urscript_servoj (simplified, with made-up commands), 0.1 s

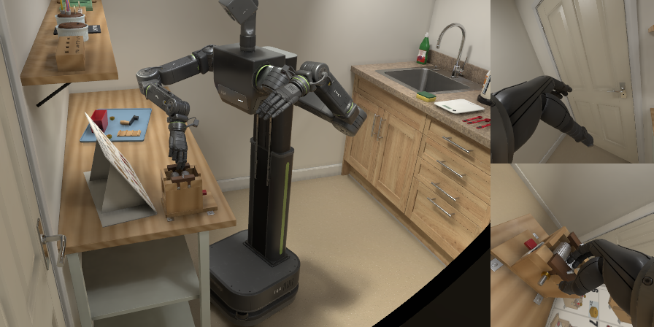R joints 79 11 -92 98 54 -54 22, 472 137 157, 21 -5 -98, 33 94 3, 34, tips 13 16 105, 20 63 105, 6 63 105, -8 34 56, -18 33 50. L joints 133 114 -89 118 84 -66 37, 390 502 450, 57 -25 -79, -79 -45 -42, 81, tips 13 10 103, 18 -89 104, 3 -90 105, -11 -90 102, -24 -88 86. Torso joints 808. Base. Camera 1191 1396 924, -56 -68 -47, -78 62 2
right: servoj([1.3843, 0.1948, -1.6096, 1.7157, 0.9378, -0.9508, 0.3764])
right: rq_move(147)
right: set_thumb([0.013, 0.016, 0.105])
right: set_index([0.020, 0.063, 0.105])
right: set_middle([0.006, 0.063, 0.105])
right: set_ring([-0.008, 0.034, 0.056])
right: set_little([-0.018, 0.033, 0.050])
left: servoj([2.3170, 1.9911, -1.5521, 2.0637, 1.4650, -1.1531, 0.6490])
left: rq_move(0)
left: set_thumb([0.013, 0.010, 0.103])
left: set_index([0.018, -0.089, 0.104])
left: set_middle([0.003, -0.090, 0.105])
left: set_ring([-0.011, -0.090, 0.102])
left: set_little([-0.024, -0.088, 0.086])
set_torso([0.808])
set_base([0.000, 0.000, 0.0000])

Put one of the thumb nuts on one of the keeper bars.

right: servoj([1.4439, 0.2231, -1.5868, 1.7469, 1.0081, -0.9706, 0.3708])
right: rq_move(145)
set_base([0.000, 0.000, -0.0002])
